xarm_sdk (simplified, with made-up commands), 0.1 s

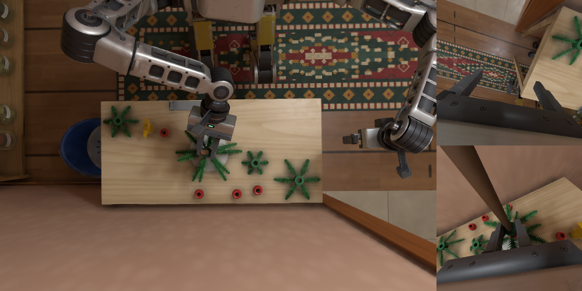R 480 -117 947, 71 -23 -67, -32 -95 0, 26. L 476 318 922, 0 0 -100, 0 -100 0, 110. Camera 478 -62 1836, -1 -2 -100, 7 100 -3
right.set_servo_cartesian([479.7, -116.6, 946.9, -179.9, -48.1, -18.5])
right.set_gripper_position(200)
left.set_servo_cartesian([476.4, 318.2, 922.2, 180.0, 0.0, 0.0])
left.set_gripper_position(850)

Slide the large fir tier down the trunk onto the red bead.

right.set_servo_cartesian([478.8, -116.6, 919.9, -179.8, -47.9, -18.5])
right.set_gripper_position(2)
left.set_servo_cartesian([476.4, 318.0, 922.5, 180.0, 0.0, 0.0])
